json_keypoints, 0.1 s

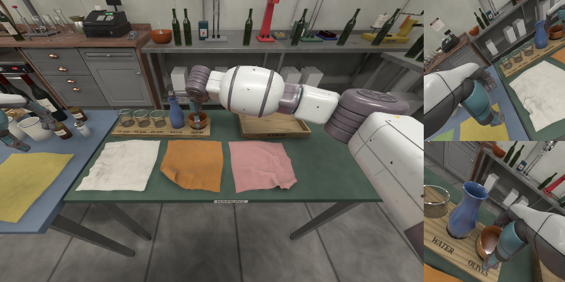R 833 70 886, 0 0 -100, 100 7 0, 88, tips 21 0 155, 32 111 158, 9 105 155. L 564 530 1020, 0 0 -100, -100 0 0, 72, tips 22 -12 153, 34 -104 155, 9 -104 155. Base. Head 0 46. Camera 233 0 1334, 70 0 -72, 0 -100 0
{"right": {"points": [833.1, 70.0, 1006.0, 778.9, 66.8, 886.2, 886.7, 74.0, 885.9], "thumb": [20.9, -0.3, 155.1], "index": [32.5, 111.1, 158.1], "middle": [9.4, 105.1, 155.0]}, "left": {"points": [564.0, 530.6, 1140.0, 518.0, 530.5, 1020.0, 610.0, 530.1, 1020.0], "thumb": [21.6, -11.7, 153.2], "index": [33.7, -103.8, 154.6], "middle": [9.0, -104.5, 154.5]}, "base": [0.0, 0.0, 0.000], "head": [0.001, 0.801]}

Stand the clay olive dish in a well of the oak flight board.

{"right": {"points": [833.1, 68.9, 1005.0, 786.5, 66.3, 885.1, 879.1, 72.5, 885.0], "thumb": [20.1, 17.9, 157.0], "index": [32.4, 110.9, 158.1], "middle": [8.9, 84.3, 150.9]}, "left": {"points": [564.1, 530.4, 1140.0, 518.2, 530.3, 1020.1, 609.9, 529.8, 1020.0], "thumb": [21.7, -11.3, 153.2], "index": [33.5, -104.3, 154.5]}, "base": [0.2, 0.0, 0.000]}
